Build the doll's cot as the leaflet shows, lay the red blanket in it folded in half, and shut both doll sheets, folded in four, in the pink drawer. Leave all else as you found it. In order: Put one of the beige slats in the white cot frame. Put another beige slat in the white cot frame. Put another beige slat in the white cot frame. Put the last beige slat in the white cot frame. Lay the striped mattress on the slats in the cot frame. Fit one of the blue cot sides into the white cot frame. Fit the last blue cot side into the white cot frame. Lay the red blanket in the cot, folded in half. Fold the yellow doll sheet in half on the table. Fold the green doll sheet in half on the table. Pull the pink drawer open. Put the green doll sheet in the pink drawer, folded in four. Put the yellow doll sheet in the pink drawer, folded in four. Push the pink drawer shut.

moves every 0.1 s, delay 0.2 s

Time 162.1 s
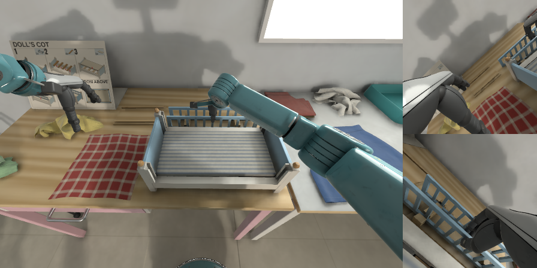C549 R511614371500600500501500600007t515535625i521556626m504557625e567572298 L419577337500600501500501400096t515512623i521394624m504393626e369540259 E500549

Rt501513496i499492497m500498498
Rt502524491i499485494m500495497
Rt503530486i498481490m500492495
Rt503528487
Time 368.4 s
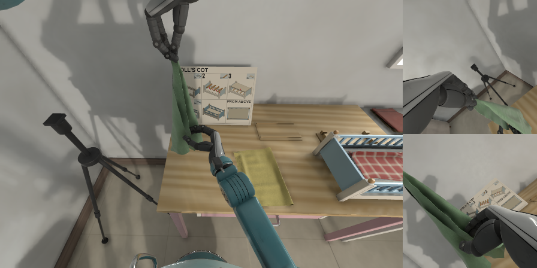C549 R490601337412509547547500588022t515528625i521566625m504565625e553618231 L484540341500600500600500499000t516452624i523445627m505456623e461496289 E500549

hold
hold
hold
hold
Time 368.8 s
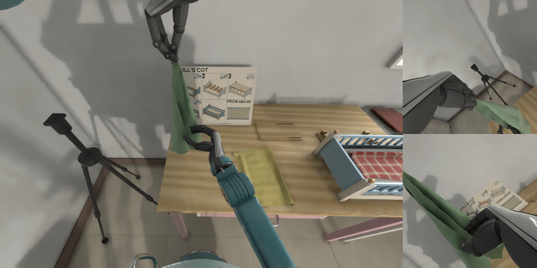C549 R490601337412509547547500588022t515528625i521566625m504565625e553618231 L484540341500600500600500499000t516452624i523445627m505456623e461496289 E500549

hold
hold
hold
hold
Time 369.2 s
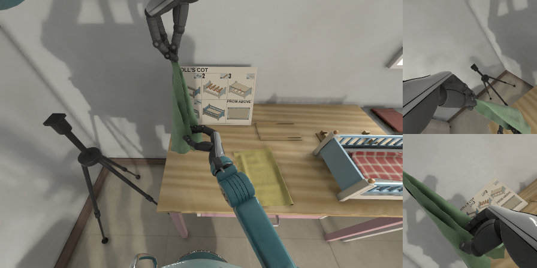C549 R490601337412509547547500588022t515528625i521566625m504565625e553618231 L484540341500600500600500499000t516452624i523445627m505456623e461496289 E500549

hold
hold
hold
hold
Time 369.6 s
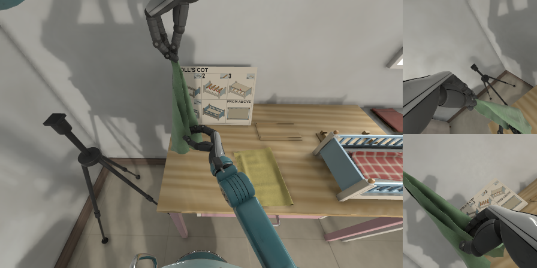C549 R490601337412509547547500588022t515528625i521566625m504565625e553618231 L484540341500600500600500499000t516452624i523445627m505456623e461496289 E500549

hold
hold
R499501501t500504500i500498500m500497500
Rt500506500i500497500m500496500e502500502
R498500500i500497500m500495500e503500503
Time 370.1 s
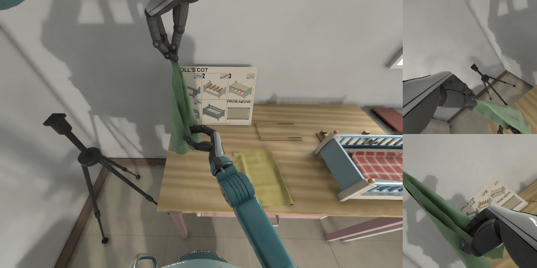C549 R490601337412509547547500588022t515528625i521566625m504565625e553618231 L484540341500600500600500499000t516452624i523445627m505456623e461496289 E500549

R498500499t500505500i500496500m500495500e503501502
R498500500t500505500i500496500m500495500e501501501
Rt500505500m500495500e500500501
Rt500505500i500496500m500495500
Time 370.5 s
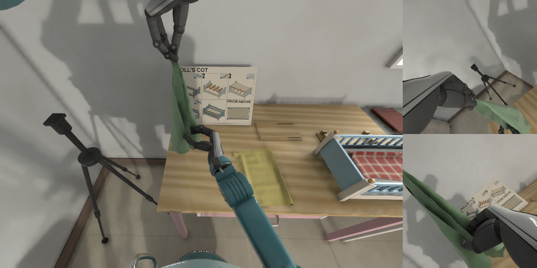C549 R489601337412509547547500588011t515535625i521562625m504559625e554618232 L484540341500600500600500499000t516452624i523445627m505456623e461496289 E500549

Rt500505500i500496500m500495500
Rt500505500i500496500m500495500
Rt500506500i500496500m500495500
Rt500505500i500496500m500495500
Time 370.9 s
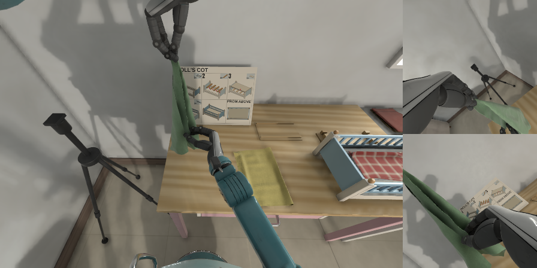C549 R489601337412509547547500588000t516540625i521557625m504553625e554618232 L484540341500600500600500499000t516452624i523445627m505456623e461496289 E500549

Rt499506499i500495500m500495499
Rt499505499i500494500
Ri500493499
Rm500499499
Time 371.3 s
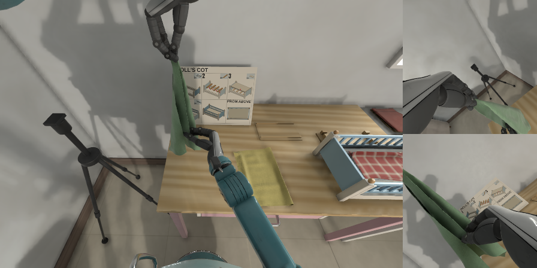C549 R489601337412509547547500588000t516542626i521555626m504550626e554618232 L484540341500600500600500499000t516452624i523445627m505456623e461496289 E500549

Rt501517494i499490496m500495497
Rt502528489i498484493m501491496
Rt503535484i497479490m501489494
hold
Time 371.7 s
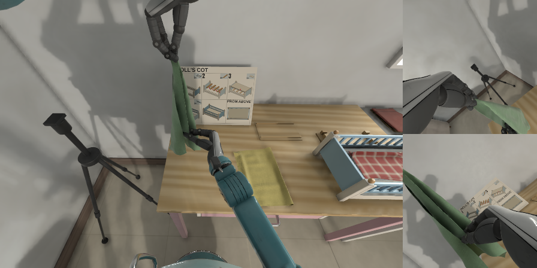C549 R489601337412509547547500588000t516543626i522553626m504549625e554618232 L484540341500600500600500499000t516452624i523445627m505456623e461496289 E500549

hold
hold
hold
hold
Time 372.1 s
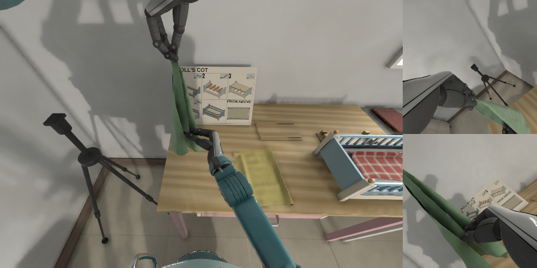C549 R489601337412509547547500588000t517545625i523553626m505546624e554618232 L484540341500600500600500499000t516452624i523445627m505456623e461496289 E500549

hold
R508494500498499494500 L495503499500501500500
R515488499496497488500e534499524 L491505498
R518485499495495486500e544496534 L490505498500501500500
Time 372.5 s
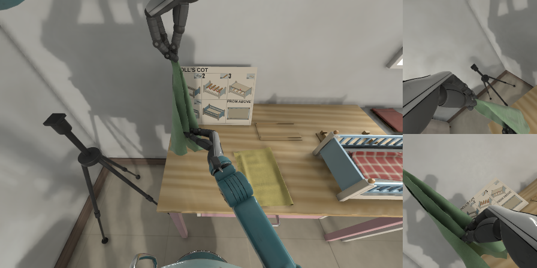C549 R489601337412510547547500588000t517545625i523553626m505546624e554618232 L484540341500600500600500499000t516452624i523445627m505456623e461496289 E500549

R517486499494495486500e540492535 L491505499500502500500e484498503
R517487499494495485500 L490505499500502500500e482500505
R517486500494495485500 L489506498500502500500e482499503
R517486500494495485500 L489506497e484499503
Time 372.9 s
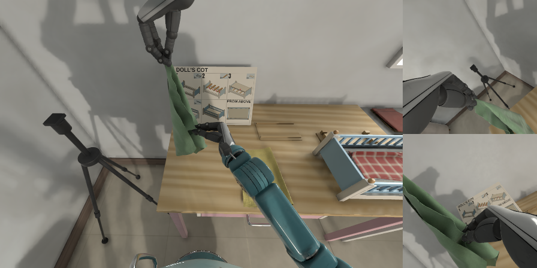C549 R497596336414531540541498591000t517545625i523553627m505545624e569616244 L480543341500600500600500496000t516452624i523445627m505456623e455494289 E500549

R517486500494495485500 L490505497500501500500e484500503
R516486500494495486500 L491506498499502500500
R515486500494495486500 L491507498499502500500
R514485499494494485500 L492507498500502500500
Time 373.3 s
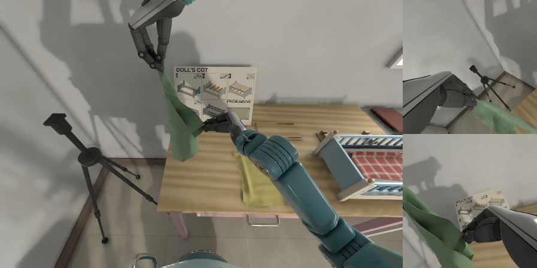C549 R504591336420552530534498594000t517546625i523554627m505546624e579610258 L476545340500600500600500494000t516452624i523445627m505456623e447494290 E500549

R513483499495494485500 L492506498
R512482500496495485500e511472534 L492507497500501500500
R511482500496495485500e510470533 L493508497
R510481500497494485500 L494508497
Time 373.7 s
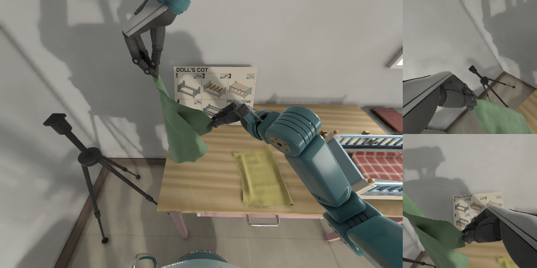C549 R510586335429568521528499596000t517546625i523554627m505546624e584602271 L473548339500600500600500491000t516451624i523445627m505456623e443494291 E500549

R509480500498494485500 L494509497
R507479500498494485500 L495509496
R506479500498494485500e500466527 L496510496
R506479500498494485500e505460526 L496510496
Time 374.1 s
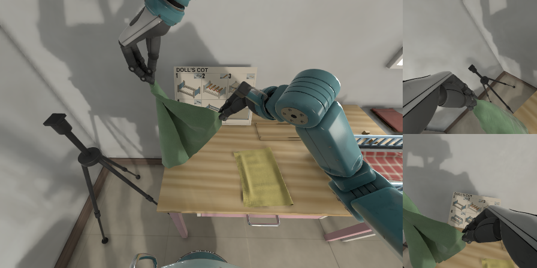C549 R515577335447584512519498598000t517546625i523554627m505546624e586590284 L470552338500600500600500491000t516451624i523445627m505456623e439494291 E500549

R506479500498494485500e506457523 L497510496
R506479499498494485500e503457519 L497510496
R506478499498494485500e502457516 L497510496
R506478499497494485500e501457514 L496510496
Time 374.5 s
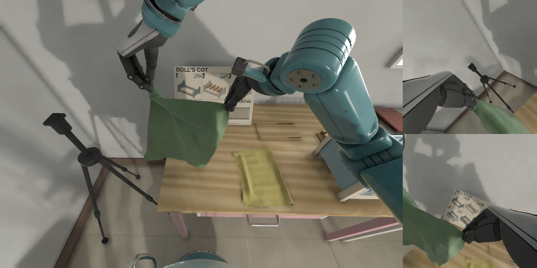C549 R518569334465594505509498600000t517546625i523554627m505546624e587574294 L468556336500600500600500491000t516451624i523445627m505456623e437494291 E500549

R505481500497494486500e499461511 L497510496
R503488500499497492500e500476505
R501495500500499497500
L500500499
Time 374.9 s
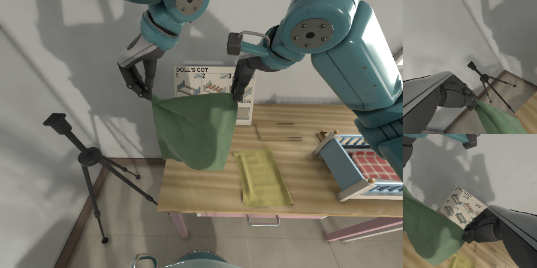C549 R522561334485599500501500600000t518546625i523554627m505546624e588556300 L467560334500600500600500491000t516451624i523445627m505456623e435495291 E500549

hold
hold
hold
hold
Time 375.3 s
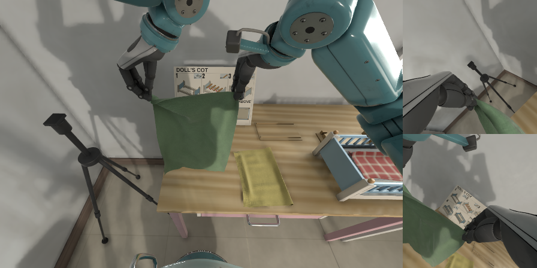C549 R522560334486599500501500600000t518546625i523554627m505546624e588554300 L467561334500600500600500491000t516451624i523445627m505456623e435495292 E500549

hold
hold
L499500500
hold
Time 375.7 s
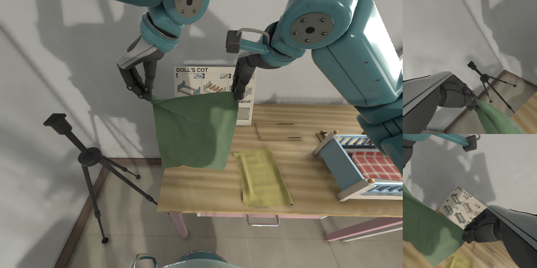C549 R522560334486599500501500600000t518546625i523554627m505546624e588554301 L467560334500600500600500491000t516451624i523445627m505456623e435495292 E500549

hold
hold
hold
hold
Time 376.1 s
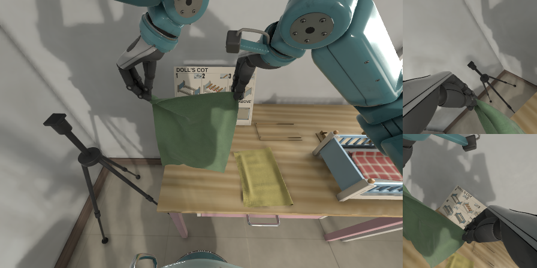C549 R522560334486599500501500600000t518546625i523554627m505546624e588554301 L467561334500600500600500491000t516451624i523445627m505456623e435495292 E500549

hold
hold
hold
hold
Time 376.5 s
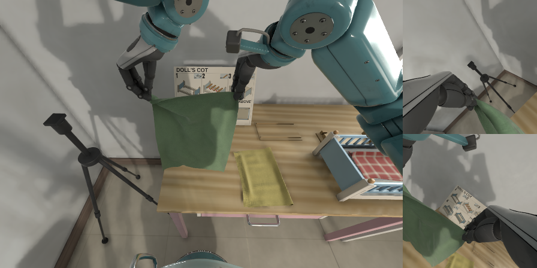C549 R522560334486599500501500600000t518546625i523554627m505546624e588554301 L467560334500600500600500491000t516451624i523445627m505456623e435495292 E500549

hold
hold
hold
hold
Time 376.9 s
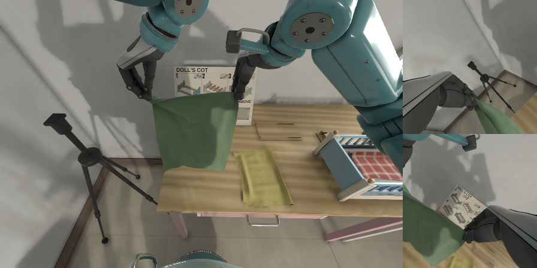C549 R522560334486599500501500600000t518546625i523554627m505546624e588554301 L467561334500600500600500491000t516451624i523445627m505456623e435495292 E500549

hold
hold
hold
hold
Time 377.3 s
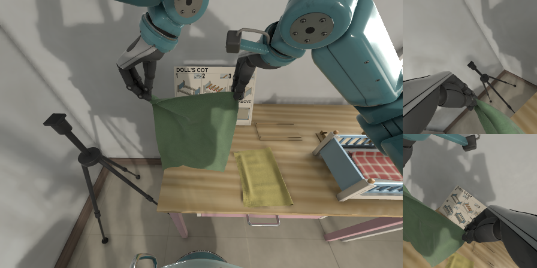C549 R522560334486599500501500600000t518546625i523554627m505546624e588554301 L467561334500600500600500491000t516451624i523445627m505456623e435495292 E500549

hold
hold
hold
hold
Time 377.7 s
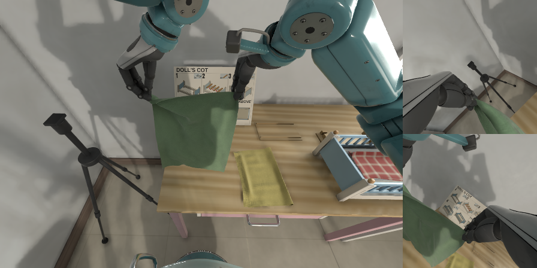C549 R522560334486599500501500600000t518546625i523554627m505546624e588554301 L467561334500600500600500491000t516451624i523445627m505456623e435495292 E500549

R501502493e507497498 L501501494
R502504487e511492497 L501503487
R503504483e513490496 L501504483
R502503483e512489496 L501504483
R502504484e512488495 L502504484
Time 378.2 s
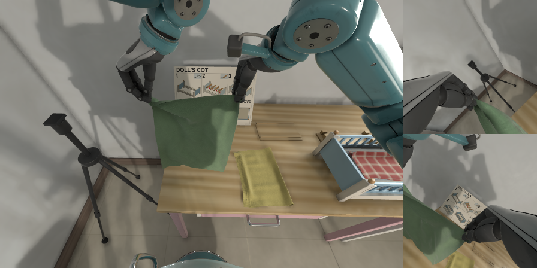C549 R522561332486599500501500600000t518546625i523554627m505546624e590553300 L467561332500600500600500491000t516451624i523445627m505456623e434494291 E500549

R502504484e512488495 L502504484
R503504484e511487495 L501504483
R502504484e512486495 L501504483
R502503484e510486495 L501504484
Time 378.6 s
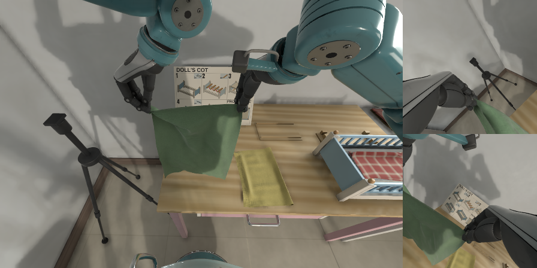C549 R523563324486599501501500600000t518546625i523554627m505546624e595548298 L467563324500600500600500491000t516452624i523445627m505456623e433493289 E500549

R502503484e510486495 L501504484
R502504484e508486495 L501504484
R502505486e508487495 L501505486
R502507492e507491495 L501507493
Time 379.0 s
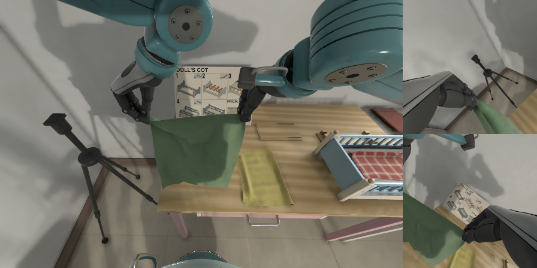C549 R524564317486599500501500600000t518546625i523554627m505546624e599542296 L468564317500600500600500491000t516452624i523445627m505456623e432491288 E500549

R502509499e506497496 L501509500
R501512507e505498496 L500512507
R500514512 L500514512
R500514515500500499500 L500515514
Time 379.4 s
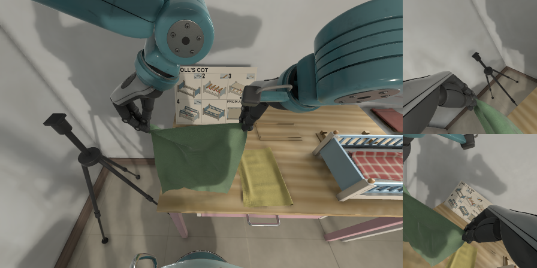C549 R525567314486599500501500600000t518546625i523554627m505546624e602538294 L468567314500600500600500491000t516452624i523445627m505456623e432491288 E500549

R500514515 L500514515
R500514514 L500514515
R500514514 L500514515
R500514514 L500514514
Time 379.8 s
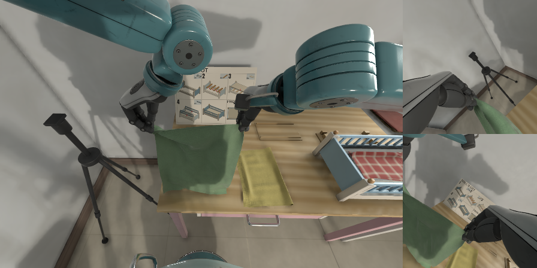C549 R525573318487599500501500600000t518546625i523554627m505546624e603540293 L468573319500600500600500491000t516452624i523445627m505456623e434496292 E500549

R500514515500500499500 L500514514
R500515514 L500514514
R500514514 L500515515
R500514514 L500514515
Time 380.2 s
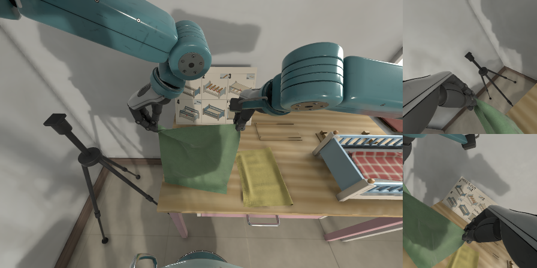C549 R525580325488599500501500600000t518546625i523554627m505546624e603544293 L468579326500600500600500491000t516451624i523445627m505456623e436500295 E500549

R500515514 L500514514
R500514515501500499500 L499514514e500517509
R500514514 L499514514e499518509
R500514514 L499515514
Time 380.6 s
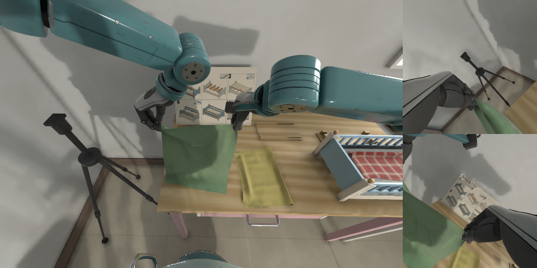C549 R525586331488599500501500600000t518546625i523554627m505546624e602548293 L468586332500600500600500491000t516451624i523445627m505456623e438505299 E500549

R500514514 L500514514
R500514514500500499500 L501514514e502517507
R500514515 L500514515e499521508
R500515515 L499515515
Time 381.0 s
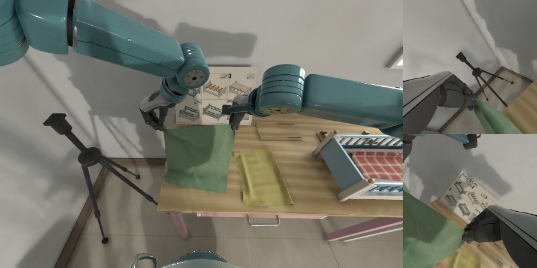C549 R525592337489599500501500600000t518546625i523554627m505546624e601551294 L468592338500600499600500491000t516451624i523445627m505456623e438512302 E500549

R500515514 L500514515
R501514514 L500514514
R500514514 L500514514e503518505
R500514514500500499500e498504501 L500515514e502521505
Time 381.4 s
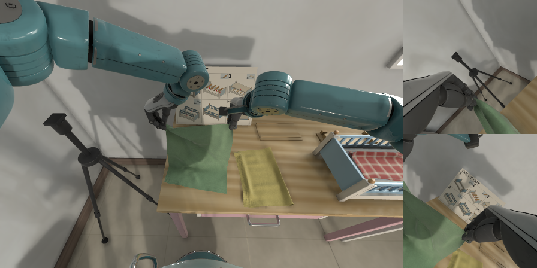C549 R525598343490600500501500600000t518546625i523554627m505546624e599554295 L468598344500600499600500491000t516451624i523445627m505456623e440520305 E500549

R500514514e494507502 L500515514e504519504
R500513515 L500514514
R500515514 L500514514
R500515514500500499500 L500514515
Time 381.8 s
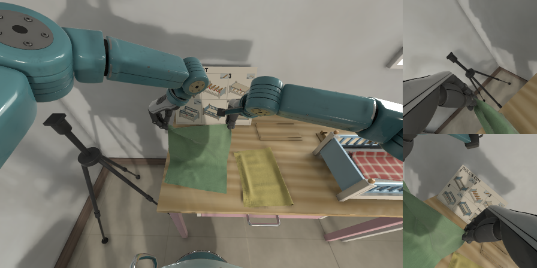C549 R525603349491600500501500600000t518546625i523554627m505546624e597556295 L468603349500600499600500491000t516451624i523445627m505456623e441528307 E500549

R500514514 L500514515e506522502
R500514515 L499514514
R500514514 L500515514
R500514514501500499500 L501514514
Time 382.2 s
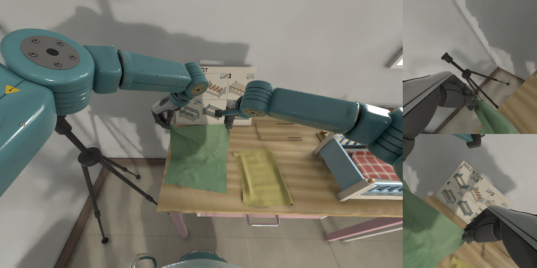C549 R525610356492600499500501600000t518546625i523554627m505546624e594559297 L469610356500600499600500491000t516451624i523445627m505456623e445535308 E500549

R501513513 L500513513e510520499
R500509508 L499508508
R500503503 L499503503
hold
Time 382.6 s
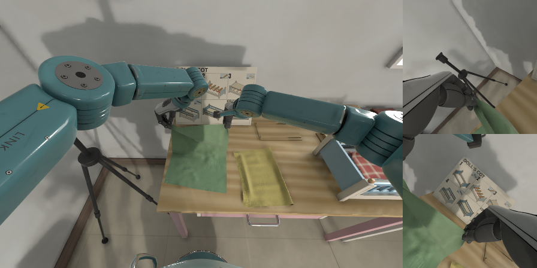C549 R525615361493600500501500600000t518546625i523554627m505546624e590562298 L469615361500600499600500491000t516451624i523445627m505456623e449544307 E500549

hold
hold
hold
hold
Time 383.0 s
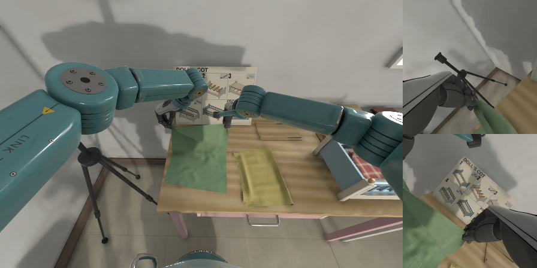C549 R525616362493600500501500600000t518546625i523554627m505546624e590562298 L469616363500600500600500491000t516451624i523445627m505456623e450545307 E500549

R501503502500502500500 L502503505502502500500
R503506503500503499500 L503506509504504501500
R503507504500504499500 L503508510505504501500e504510499
R503506504500504499500 L503507511505504500500e502511499
R503506504500504499500 L503507511505504500500e503511499
